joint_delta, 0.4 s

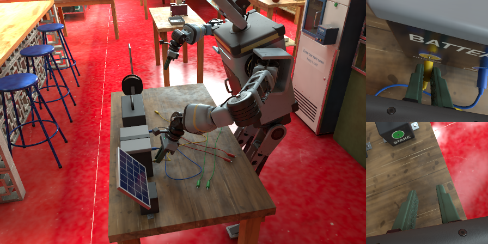R joints 133 101 -117 132 -112 72 -136, 378 -457 169, 43 -6 -90, -15 -99 -1, 30. L joints 113 58 -121 111 47 -49 74, 532 319 59, 52 1 -85, 0 -100 -1, 13. Torso joints 464. Base. Camera 610 1381 903, -15 -84 -53, -98 19 -3

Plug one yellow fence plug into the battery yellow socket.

R498496497496500497501500 L497479502462509523482487 B500500500
